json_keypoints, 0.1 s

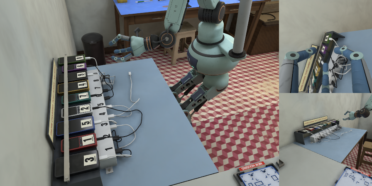R 556 194 172, 91 -32 -26, -22 17 -96, 55, tips 0 -36 146, 30 17 147, -30 18 147. Base. Camera 655 1061 672, -18 -73 -66, -97 25 0
{"arm": {"points": [447.1, 231.6, 203.2, 564.6, 187.4, 207.4, 548.3, 199.9, 135.8], "thumb": [0.0, -35.9, 146.5], "index": [30.3, 17.5, 146.6], "middle": [-30.1, 17.8, 147.0]}, "base": [0.0, 0.0, 0.000]}

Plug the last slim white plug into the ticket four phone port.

{"arm": {"points": [450.4, 244.6, 215.7, 553.7, 176.6, 192.8, 530.4, 205.8, 126.6], "thumb": [0.0, -36.3, 146.4], "index": [31.3, 18.2, 146.5], "middle": [-30.9, 18.3, 147.0]}, "base": [0.0, 0.1, 0.000]}
